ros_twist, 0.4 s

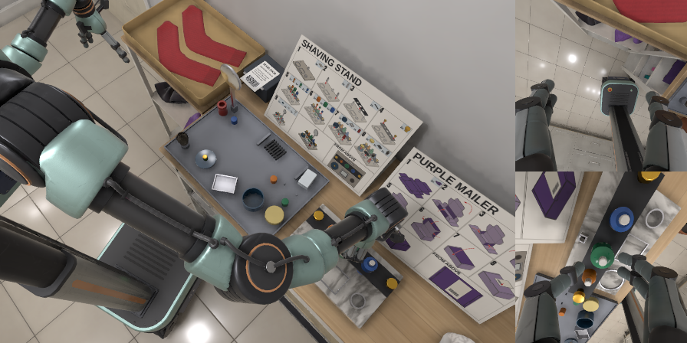R 308 -683 136, -1 -1 -100, -98 -21 1, 47, tips 0 -33 145, 12 32 147, -12 32 146. L 491 230 189, 0 0 -100, 0 -100 0, 126, tips 0 75 145, 12 -74 147, -12 -74 147. Base. Camera 6 -569 1032, 36 20 -91, 47 -88 0

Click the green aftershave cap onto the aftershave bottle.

right_twist: {linear: {x: 0.037, y: 0.150, z: 0.028}, angular: {x: 0.00, y: 0.00, z: 0.74}}
right_gripper: {position: 0.036}
right_thumb: {thumb_x: 0.000, thumb_y: 0.016, thumb_z: 0.000}
right_index: {index_x: 0.000, index_y: -0.018, index_z: 0.000}
right_middle: {middle_x: 0.000, middle_y: -0.016, middle_z: 0.000}
left_twist: {linear: {x: 0.000, y: 0.000, z: 0.000}, angular: {x: 0.00, y: 0.00, z: 0.00}}
left_gripper: {position: 0.126}
left_thumb: {thumb_x: 0.000, thumb_y: 0.000, thumb_z: 0.000}
left_index: {index_x: 0.000, index_y: 0.000, index_z: 0.000}
left_middle: {middle_x: 0.000, middle_y: 0.000, middle_z: 0.000}
cmd_vel: {linear: {x: 0.000, y: 0.000}, angular: {z: 0.000}}
